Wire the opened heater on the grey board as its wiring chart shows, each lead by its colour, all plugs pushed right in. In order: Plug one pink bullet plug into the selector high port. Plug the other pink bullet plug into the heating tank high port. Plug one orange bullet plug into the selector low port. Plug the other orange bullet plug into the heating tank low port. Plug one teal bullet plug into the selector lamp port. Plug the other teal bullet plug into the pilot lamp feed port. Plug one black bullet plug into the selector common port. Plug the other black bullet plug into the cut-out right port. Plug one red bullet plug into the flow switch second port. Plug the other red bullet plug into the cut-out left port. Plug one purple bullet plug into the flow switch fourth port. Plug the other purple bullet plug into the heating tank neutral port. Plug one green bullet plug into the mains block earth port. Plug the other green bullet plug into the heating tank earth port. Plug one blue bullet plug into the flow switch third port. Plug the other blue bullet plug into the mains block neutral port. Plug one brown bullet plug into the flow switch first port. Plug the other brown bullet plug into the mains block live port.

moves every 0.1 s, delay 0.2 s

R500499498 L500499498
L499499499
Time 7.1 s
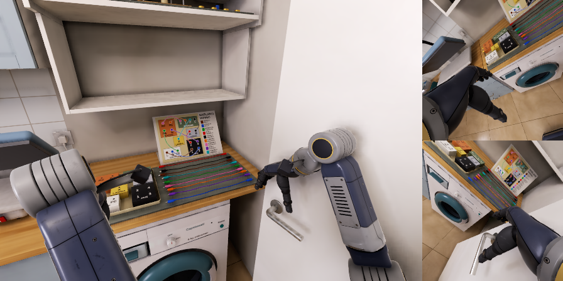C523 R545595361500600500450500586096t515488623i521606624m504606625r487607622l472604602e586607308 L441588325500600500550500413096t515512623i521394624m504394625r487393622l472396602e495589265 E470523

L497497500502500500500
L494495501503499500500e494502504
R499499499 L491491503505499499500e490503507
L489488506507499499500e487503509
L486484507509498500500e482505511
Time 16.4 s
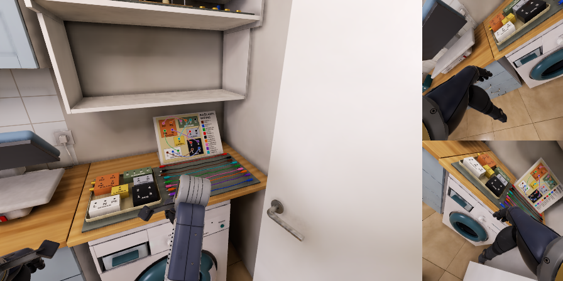C523 R473621357500600500450500587096t515488623i521606624m504606625r487607622l472604602e481615276 L400621314500600500550500414096t515512623i521394624m504394625r487393622l472396602e378591224 E470523

R501499500e511511509
Re519518515
Re522518517
Re522517517
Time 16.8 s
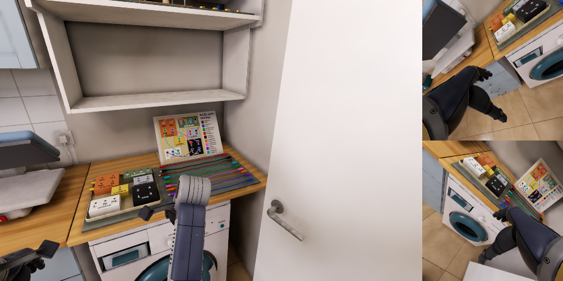C523 R473621357501600500450500587096t515488623i521606624m504606625r487607622l472604602e483618277 L400621314500600500550500414096t515512623i521394624m504394625r487393622l472396602e378591224 E470523

Re522514517
Re522512516
Re522510516
Re522509516
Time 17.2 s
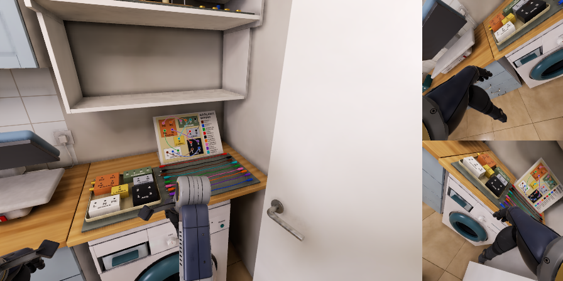C523 R473621357501600500450500587096t515488623i521606624m504606625r487607622l472604602e493625284 L400620314500600500550500414096t515512623i521394624m504394625r487393622l472396602e378591224 E470523

Re516505511
hold
hold
hold
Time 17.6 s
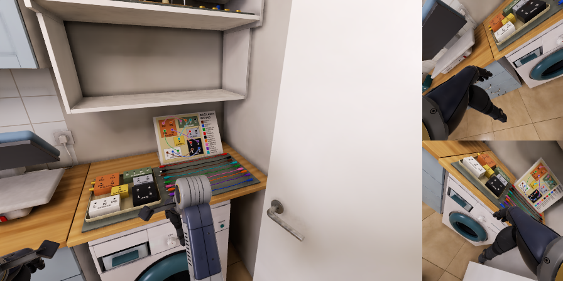C523 R473621357501600500450500587096t515488623i521606624m504606625r487607622l472604602e501629290 L400621314500600500550500414096t515512623i521394624m504394625r487393622l472396602e378591224 E470523

R501499499
Li499500500m500504500
Li498500500m500524497r500516501l500505502
Li496500500m501551480r500543492l502529507
Li495500500m502556456r502563465l506558492
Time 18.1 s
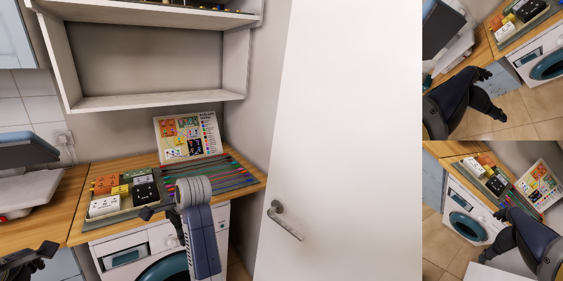C523 R473621357500600500450500587096t515488623i521606624m504606625r487607622l472604602e502629290 L400621314500600500550500414096t515512623i521394624m504394625r487393622l472396602e378591224 E470523

Lm502536456r503549448l507559464
Lm501513472r502524456l505535455
Lm501503491r501504479l501508466
Lm500501495l500499486
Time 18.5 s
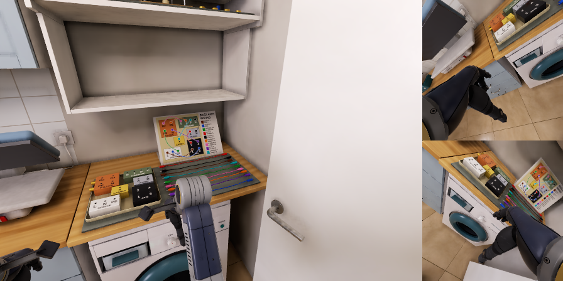C523 R473621357500600500450500587096t515488623i521606624m504606625r487607622l472604602e502629290 L400621314500600500550500414072t515512623i516396624m506455582r490459581l479460584e378591224 E470523

Lr500500498
Ri499500500m500496500 Lr500499496l501500497
Ri497500500m500476497r500484501l500495502
Ri496500500m501449480r500456492l502471507 Lr500500498l500500499
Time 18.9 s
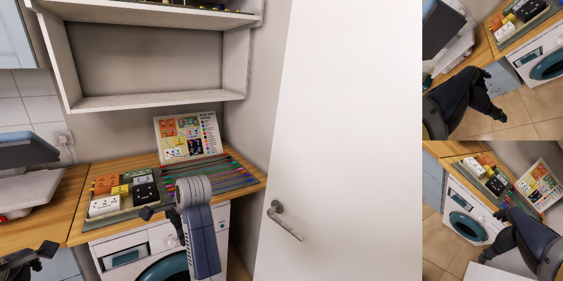C523 R473621357500600500450500587096t515488623i521606624m504606625r487607622l472604602e502629290 L400621314500600500550500414071t515512623i515396624m506456575r490460569l479461561e378591224 E470523

Ri495500500m502444456r502437465l506442492
Rm502464456r503451448l507441464
Rm501487472r502477456l505465455
Rm501497491l501491468
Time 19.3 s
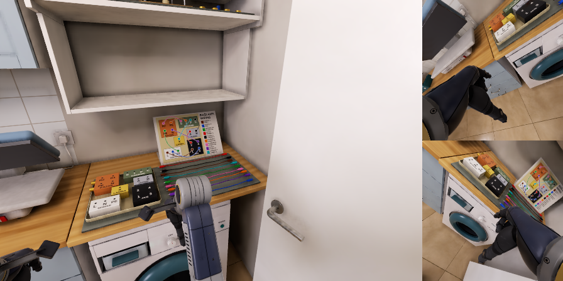C523 R473621357500600500450500587078t515488623i517605624m505557606r488563613l473574609e502629290 L400621314500600500550500414071t515512623i515396624m506456575r490460566l479461560e378591224 E470523

Rm500499495r500500495l500500488
Rr500500498l501500498
Rr500500498l501500498
Rl501500498 E506505
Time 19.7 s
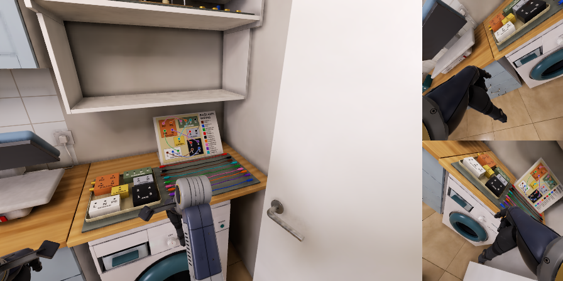C523 R473621357500600500450500587072t515488623i515605624m506544576r490540569l478538564e502629290 L400621314500600500550500414071t515512623i515396624m506456575r490460566l479461560e378591224 E470523

Rr500500498 E527522
Rl500500498 E558548
E586571
E598581
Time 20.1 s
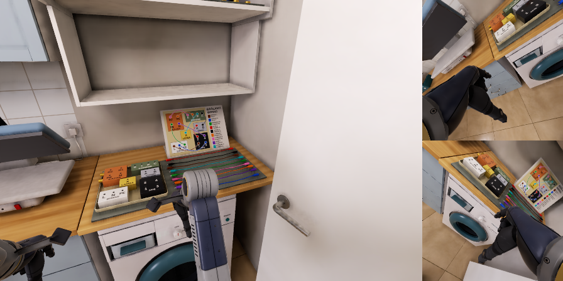C526 R481620359500600500456500590072t515488623i515605624m506544575r490540567l479538562e506628290 L406619321500600500545500411071t515512623i515396624m506456575r490460566l479461560e378590232 E473526

Rl500500499 E588573
E560550
hold
hold
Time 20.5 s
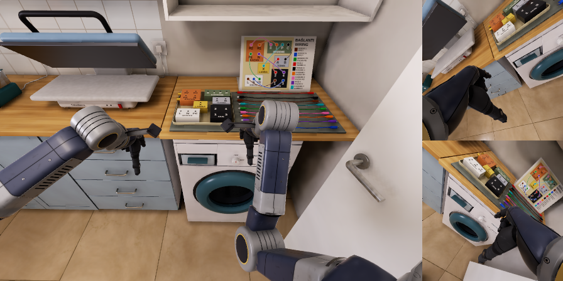C543 R529613359500600500490500599072t515488623i515605624m506544575r490540567l479539561e528621286 L445612349500600500511500401071t515512623i515396624m506456575r490460566l479461560e388583276 E494543

hold
hold
hold
hold
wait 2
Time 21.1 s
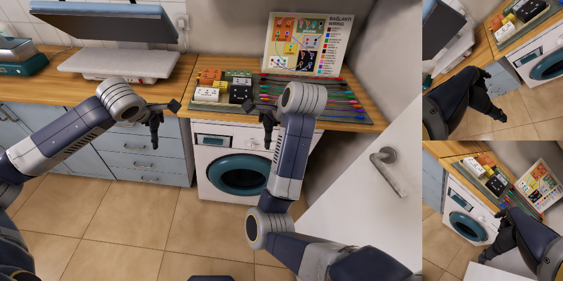C548 R543611356500600500501500600072t515488623i515605624m506544575r490540567l479539560e534619284 L458610356500600500500500400071t515512623i515396624m506456575r490460566l479461560e394581289 E500548

hold
B501500500
B506498499
B512496498
B519494497
B526492495
B532489494
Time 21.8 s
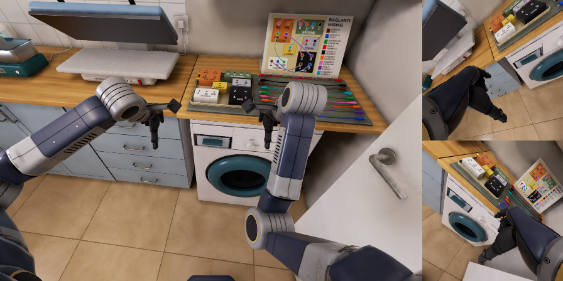C548 R543610356500600500501500600072t515488623i515605624m506544575r490540567l479539560e535619286 L458610356500600500500500400071t515512623i515396624m506456575r490460566l479461560e395581291 E500548

B536487493
B541486493
B546485492
B549484491
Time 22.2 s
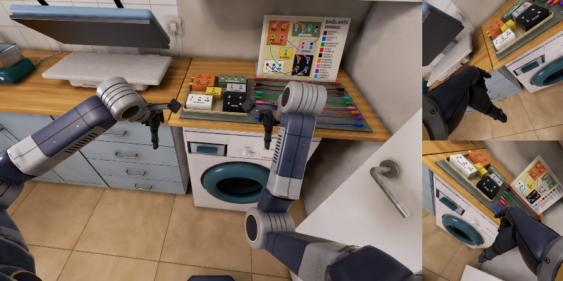C548 R543611356500600500501500600072t515488623i515605624m506544575r490540567l479539560e535619286 L458611356500600500500500400071t515512623i515396624m506456575r490460566l479461560e395581292 E500548

L501500500 B552483491
B554482491
B555482490
B555482490
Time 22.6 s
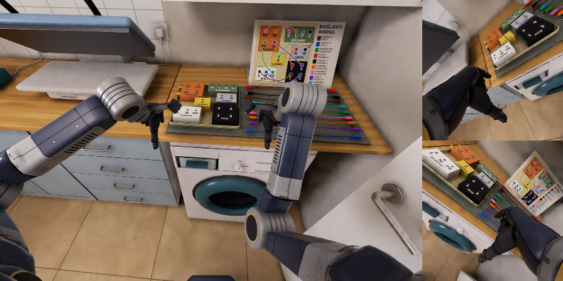C548 R543611356500600500501500600072t515488623i515605624m506544575r490540567l479539560e534619284 L458611356500600500500500400071t515512623i515396624m506456575r490460566l479461560e394581289 E500548

B555481490
B554482490
B552483491
B549484492
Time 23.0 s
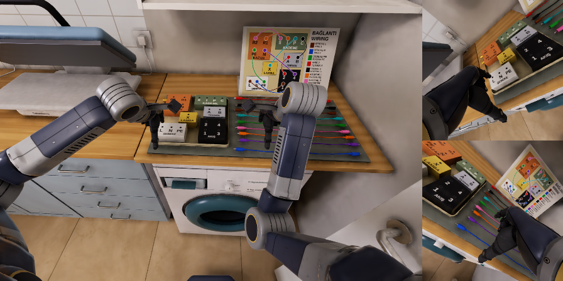C548 R543611356500600500501500600072t515488623i515605624m506544575r490540567l479539560e534619283 L458611356500600500500500400071t515512623i515396624m506456575r490460566l479461560e394581289 E500548

B545485492
B540487492
B535488493
B530490495
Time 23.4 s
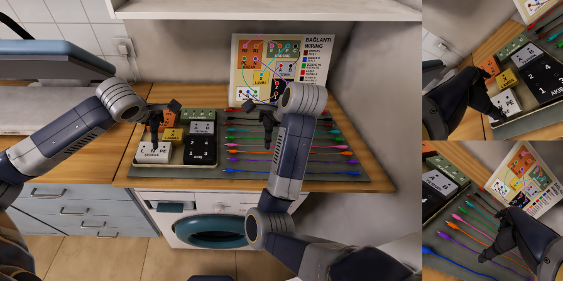C549 R543611355500600500501500600072t515488623i515605624m506544575r490540567l479539560e535619285 L458611355500600499500499400071t515512623i515396624m506456575r490460566l479461560e395581291 E500548

B524492496
B518494497
B511496498
B505499499
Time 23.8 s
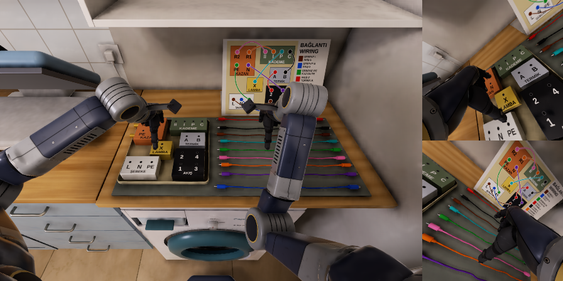C549 R543611355500600500501500600072t515488623i515605624m506544575r490540567l479539560e534619283 L458611355500600499500499400071t515512623i515396624m506456575r490460566l479461560e393581288 E500548

hold
hold
hold
hold
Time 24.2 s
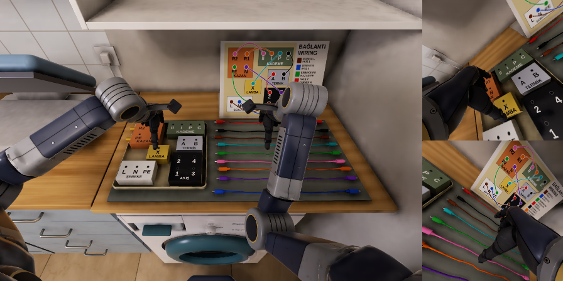C549 R543611355500600500501500600072t515488623i515605624m506544575r490540567l479539560e534619283 L458610355500600500500500400071t515512623i515396624m506456575r490460566l479461560e393581288 E500548

hold
hold
hold
hold
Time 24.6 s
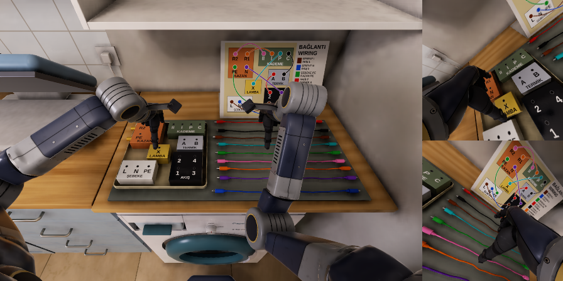C548 R543611356500600500501500600072t515488623i515605624m506544575r490540567l479539560e534619283 L458611356500600500500500400071t515512623i515396624m506456575r490460566l479461560e394581289 E500548

hold
hold
hold
hold
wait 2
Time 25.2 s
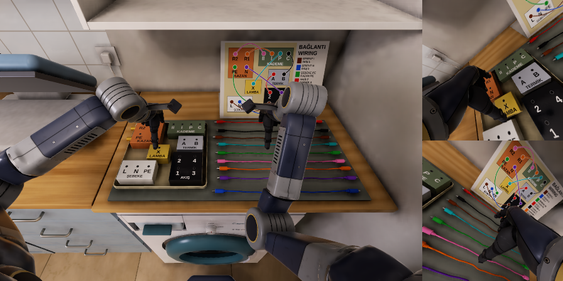C548 R543611356500600500501500600072t515488623i515605624m506544575r490540567l479539560e534619284 L458611356500600500500500400071t515512623i515396624m506456575r490460566l479461560e394581289 E500548

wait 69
R509501497500500498500t500502500i500496501 L510502497500500501500t500498501i500502501
R520504496500500495500t500510502i500484502 L521505495500500503500t500490501i500510501
R531506494500500493500t500512501i500483501 L534508492500500507500t500488501i500512501
R539508492500500491500t500515501i500486501 L543511489500500509500t500486501i500512500e533492531
R545509492500500490500t500511500i500489500 L547513488500500511500i500510500e542492533
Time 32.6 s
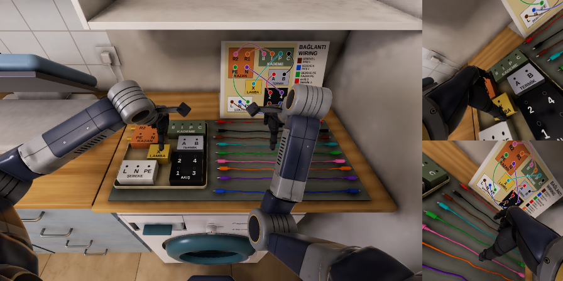C548 R547612355504600500501500600066t515491624i515600625m506544575r490540567l479539560e536620283 L463612355498600499500499400067t515510624i515400625m506456575r490460566l479461560e397581292 E500548

R546509491500500489500t500512500i500488500 L548513487501500512500i500511500e550494532
R546509490501500489500t500512500i500489500 L549513487501500512500t500498498i500511500e556494529
R546508491501500489500t500511500i500488500 L548512487500500511500t500492499i500511500e560494524
R546507491500500489500t500510500i500488500 L544510489500500510500t500490500i500512500
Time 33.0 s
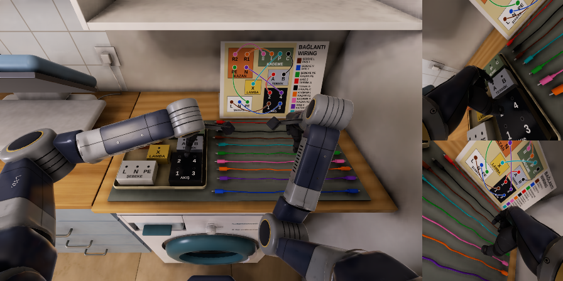C548 R566616352519598499501500600041t515507625i515582626m506544575r490540567l479539560e542623280 L481618350482598500500500400045t515496625i515415626m506456575r490460566l479461560e415578305 E500548

R545507491500500488500t500509500i500494500 L537510491500500509500t500489500i500512500
R545507491500500488500t500509500i500494500 L525510494500500506500t500489500i500506500
R544507491500500489500t500501499i500496499r500501499 L514510496500500504500t500490500i500505500
R539508492500500490500t501510497i502485496m500500498r500501498l500501498 L505506498t500490500
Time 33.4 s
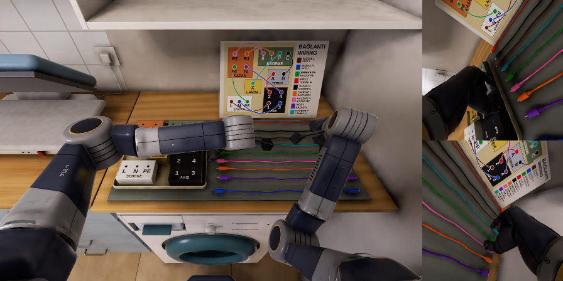C548 R590619348538593500500500600020t515521625i515568626m506544575r490540567l479539560e548626276 L501623345465594500500500400027t515485625i516431626m506456575r490460566l479461560e439576313 E500548

R532508494500500491500t500504500i500499500m500500499r500501500l500501500 Lt500499500i500505499
R520510496500500493500t499502501m500500501 L499500499t500489497i501514496m500500498r500499498l500500498
R510510497501500495500t499500502m500500501r500500501 Lt500498500i500501500m500500499r500500499l501500500
R504506498t500507498i500493498m500500499r500500499l501500499 Lt501490498i501506498m500500499r500500499l500500499
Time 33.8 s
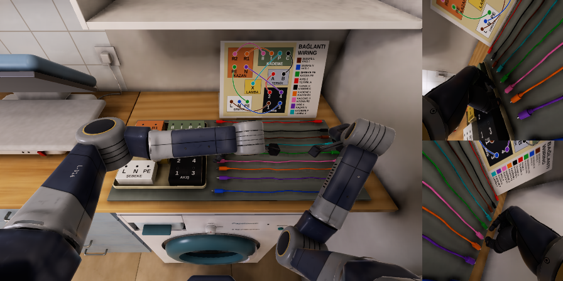C548 R607623345550586499500500600009t516528623i516560624m506544573r490541566l478539559e553628273 L504625345462593500500500400016t515477625i516435625m506456575r490460566l479461560e445577313 E500548

Rt500502500i499501500m500500499r500499500l501500500 Lt500502501i499493502m500500501r500500501l500500501
Lt500500501i499495501
Rt500497501m500500501
hold
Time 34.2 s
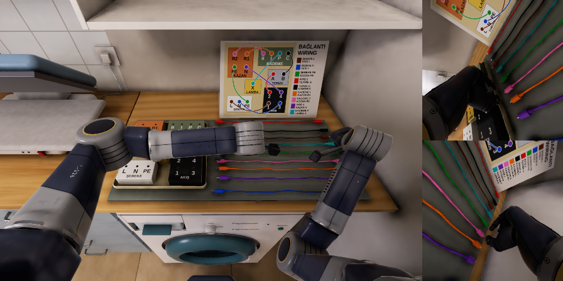C548 R609626345553585500500500600005t515531623i516560624m506544573r490540566l479539559e553630270 L504625345463593500500500400006t516469623i516441624m506456573r490460565l479461559e445577313 E500548

hold
R499499498
R498498498
hold
hold
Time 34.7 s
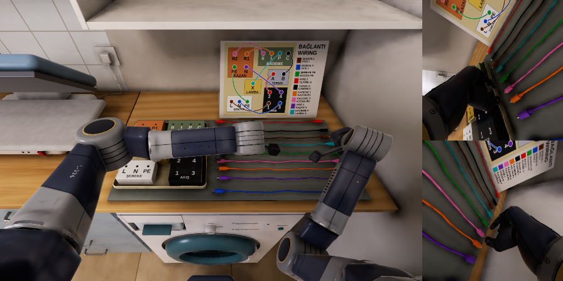C548 R609626345553585500500500600011t515528624i515565625m506544574r490540566l479539560e553630270 L504625345463593500500500400011t515472625i515435625m506456574r490460566l478461560e444577313 E500548

hold
R499505499500499494500t500504499i500497499
R499511500500499487500t500508498i501493498m500500498r500501498l500500498
R498514500500500484500t500503500i500498500m500500499r500501500l500499500
R498516500500500483500t501505499i501495499m500500499r500500499l500500499
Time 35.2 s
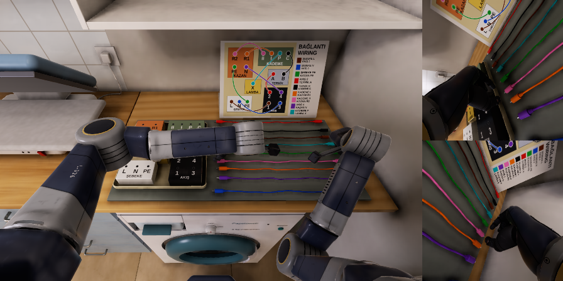C548 R609626344556583500500500600010t515529624i515564625m506544574r490540566l479539560e552631268 L504625345463593500500500400011t515472625i515435625m506456574r490460566l478461560e444577313 E500548

R498517500500500484500t501508498i501492498m500500497r500500497l500500497
R498515499500500487500t500497501i500502501m500500501r500500501l500500501
R499508499500500492500l500500501
Rt501493502i499507502r500500502
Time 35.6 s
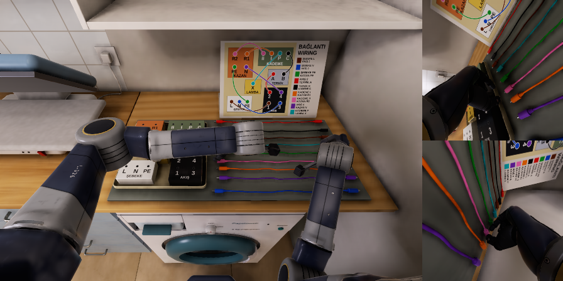C548 R609633345574567500500500600000t516536623i516557624m506544573r490540565l479539558e551634256 L504625345463593500500500400011t515472625i515435625m506456574r490460566l478461560e445577314 E500548

hold
Rt500499500i499505501
Ri499506501
R500501499i499506501
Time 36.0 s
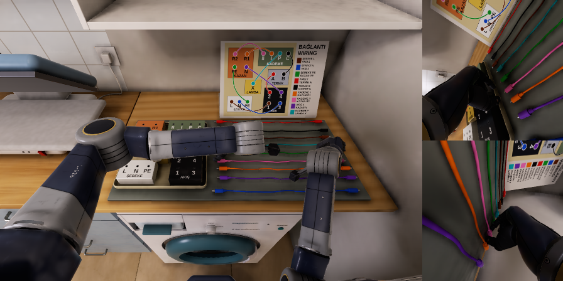C548 R609635345579561500500500600006t515530625i516560625m506544574r490540566l478539559e551635253 L504625345463593500500500400011t515472625i515435625m506456574r490460566l478461560e445577314 E500548

Ri499506501
Rt501500500i499506501
Ri499506501
Ri499506501
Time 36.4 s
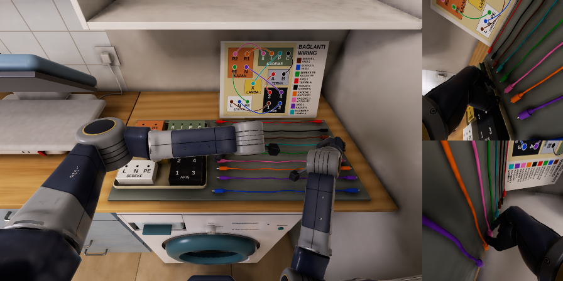C548 R609635345579561500500500600007t515531624i515561625m506544574r490540566l478539559e551635253 L504625345463593500500500400011t515472625i515435625m506456574r490460566l478461560e445577314 E500548

hold
Ri499505501
Rt501501500
Rt501505500i500499501
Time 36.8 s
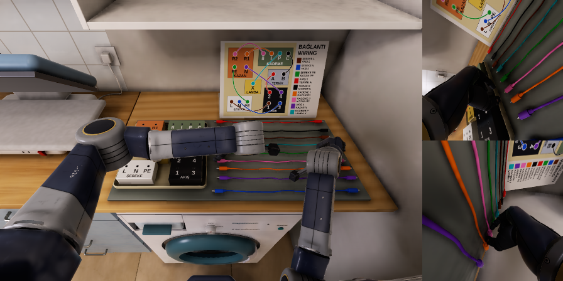C548 R609635345579561500500500600008t515531624i515563625m506544574r490540566l478539559e551635253 L504625345463593500500500400011t515472625i515435625m506456574r490460566l478461560e445577314 E500548

Ri501496500
Rt501506500i501494500
R501501499500500501500t500505500i501493500
Rt500505500i501493500
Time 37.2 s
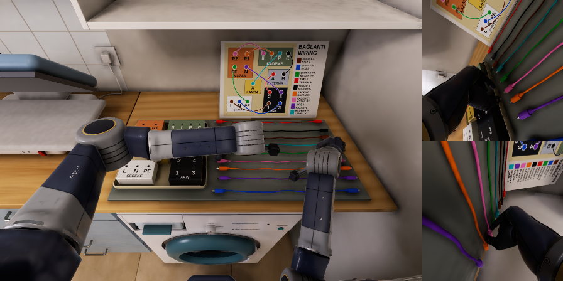C548 R609635345579561500500500600007t515532625i515563626m506544574r490540566l478539559e551635253 L504625345463593500500500400011t515472625i515435625m506456574r490460566l478461560e445577314 E500548

Rt500502499i500496499
Rt501511496i502487495m500500499r500500499l501500499
Rt503520492i504478491m500500497r500500497l501500497
R501500498t503525489i505472487 L501499499
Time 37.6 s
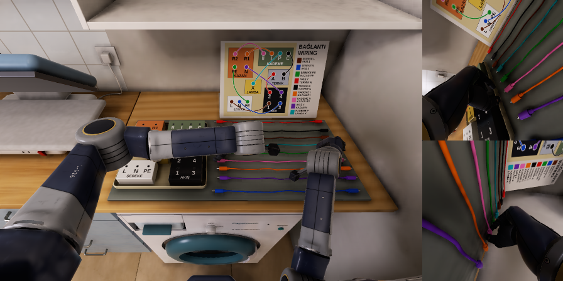C548 R609634345579561501499500600002t515536625i515560627m506544574r490540566l478539559e551635253 L504625345463593500500500400011t515472625i515435625m506456574r490460566l478461560e445577314 E500548

R500492497499500502500m500500497r500500497 L508495499
R500484497500500503500t503523490i505472487m500500497r500500497l501500498 L514492499
R500484499500500505500t503520492i503475489m500500497l501501498 L515493499
R499488499500501508500t502513496i501483494m500500497r500500497l500500498 L512497499
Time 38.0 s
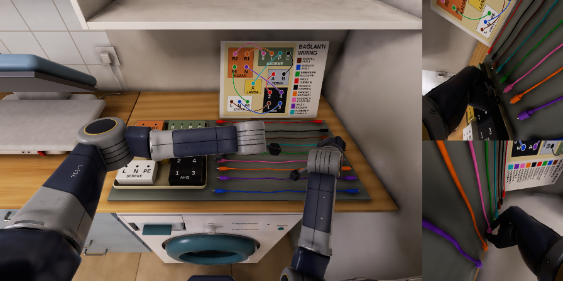C548 R609633345579562500499500600000t515538624i517559626m506544571r490540563l479539557e551635253 L506625345463593500500500400011t515472625i515435625m506456574r490460566l478461560e446577314 E500548

R498490499500501511500t503510497i501486495m500500497r500500497l500500498 L507503499
R498491499500500513500m500500497l500500498 L503507499e504499500
R498492499500500515500m500500497r500501497l500501498 L501506499e501499500
R497493499500500516500m500500497l500501498
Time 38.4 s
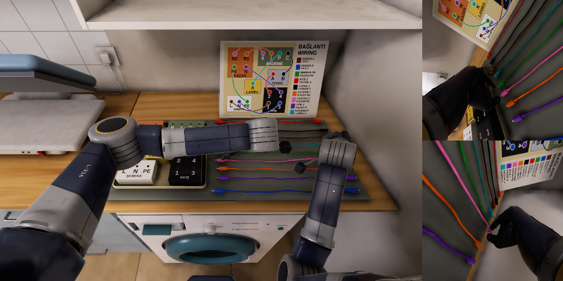C548 R608628345571571500500500600000t514537624i516559626m506544567r490540560l479540554e551633260 L511624345462593500500500400011t515472625i515435625m506456574r490460566l478461560e451576314 E500548

R497494499500500517500
R498495499500500517500
R498496499500500517500t502512496m500501499r499501499l500501499
R498497499500500517500e503488522
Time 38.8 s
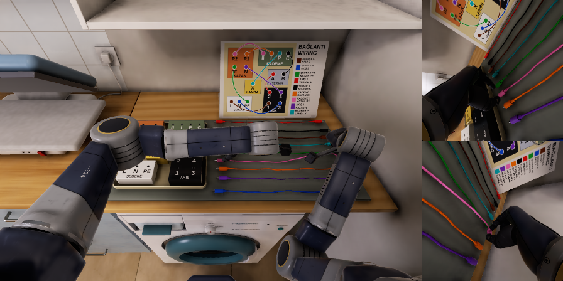C548 R607626345552586500500500600000t515536624i517559626m506544564r490541557l479541552e552630269 L512625345463593500500500400011t515472625i515435625m506456574r490460566l478461560e452576314 E500548

R498496499500500517500
R498496499500500517500r500502500
R499496499500500515500
R499496499500500513500
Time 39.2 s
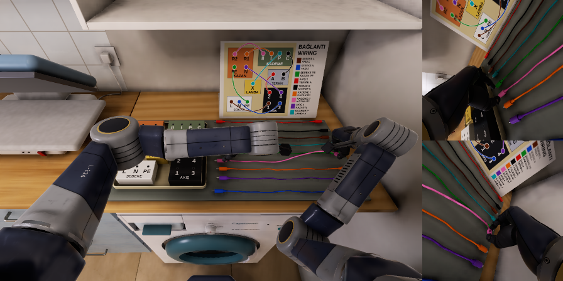C548 R605625345527596500499500600000t515536624i517559626m506545563r490542556l478542551e554625278 L511625345463593500500500400011t515472625i515435625m506456574r490460566l478461560e452576314 E500548

R499497499
R499498499500500502500
R499499499
hold
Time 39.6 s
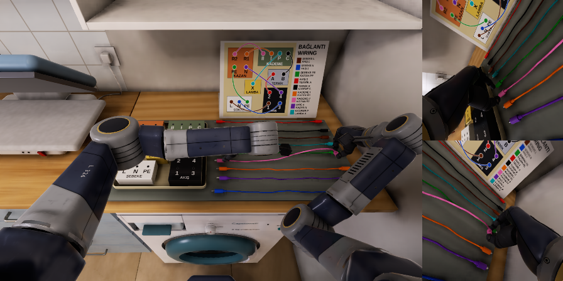C548 R605624345509600500500500600000t515536624i517559626m506545563r490543556l478542551e557622283 L511626345463593500500500400011t515472625i515435625m506456574r490460566l478461560e452576313 E500548

hold
Rt503512496i501487495
R499500499
hold
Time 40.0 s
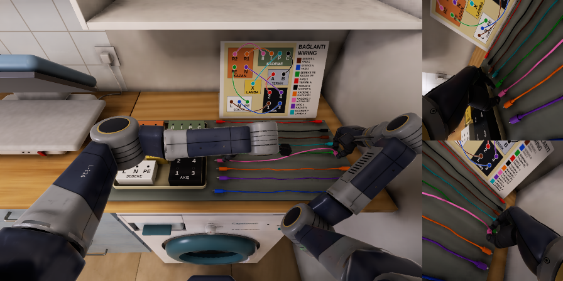C548 R605624345509600500499500600000t515536624i517559626m506545563r490543556l478542551e557622284 L511625345463593500500500400011t515472625i515435625m506456574r490460566l478461560e452576314 E500548

hold
hold
hold
hold
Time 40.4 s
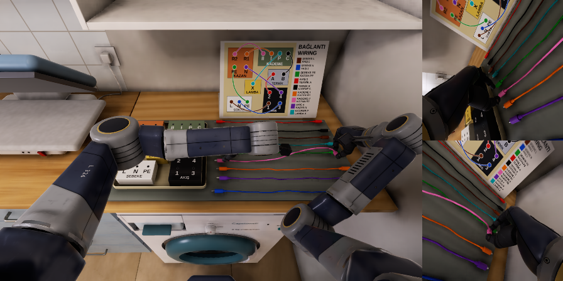C548 R605625345509600500499500600001t516536625i516558626m507545563r490543556l478542551e557622283 L511625345463593500500500400011t515472625i515435625m506456574r490460566l478461560e452576314 E500548

L499502499501500505500t500497500i500501500
L500505500501500510500t500493499i500505499m500500499r500500499l501500499
L501508500500501513500t500498500i500502500m500501500r500501500l501500500
L501509500500501514500t500495499i500504499m500500499r500500499
